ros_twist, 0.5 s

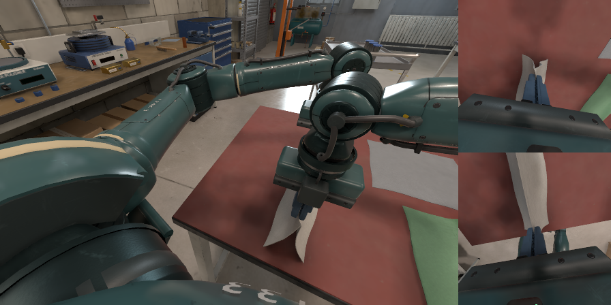R 320 95 112, 1 0 -100, 31 -95 0, 2. L 505 151 112, 0 0 -100, 29 -96 0, 2. Base. Head 43 40. Camera 91 58 414, 56 52 -64, 68 -73 0

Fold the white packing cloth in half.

right_twist: {linear: {x: 0.002, y: -0.008, z: 0.040}, angular: {x: 0.00, y: 0.00, z: 0.00}}
right_gripper: {position: 0.003}
left_twist: {linear: {x: 0.002, y: -0.008, z: 0.040}, angular: {x: 0.00, y: 0.01, z: 0.01}}
left_gripper: {position: 0.003}
cmd_vel: {linear: {x: 0.000, y: 0.000}, angular: {z: 0.000}}
head: {pan: 0.00, tilt: 0.00}
